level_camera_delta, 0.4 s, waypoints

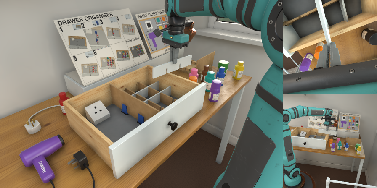R 132 312 766, -1 100 1, -58 -1 81, 5. Base. Camera 500, -2 53 85, 100 4 0

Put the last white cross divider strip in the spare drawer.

R459500356499506499495
